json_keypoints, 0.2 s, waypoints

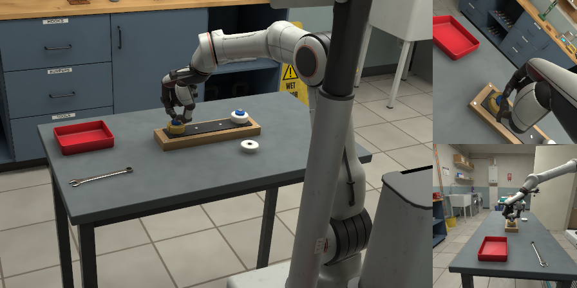R 686 129 72, -1 -2 -100, 97 24 -1, 0, tips 24 52 155, 26 79 156, 9 64 89, -15 61 79, -31 60 72. Camera -654 622 791, 79 -37 -49, -39 -92 6
{"arm": {"points": [686.9, 130.9, 191.7, 676.5, 126.6, 71.8, 696.0, 131.4, 71.6], "thumb": [24.1, 51.6, 154.6], "index": [26.5, 79.4, 156.4], "middle": [9.5, 63.6, 88.6], "ring": [-14.7, 60.6, 79.2], "little": [-31.5, 59.5, 72.0]}}

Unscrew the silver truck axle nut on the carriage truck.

{"arm": {"points": [687.1, 130.4, 189.7, 677.6, 125.3, 69.8, 695.8, 133.7, 69.7], "thumb": [25.3, 56.5, 152.2], "index": [27.1, 74.7, 154.4], "middle": [9.5, 63.6, 88.5], "ring": [-14.9, 60.8, 79.5], "little": [-30.9, 59.4, 72.0]}}
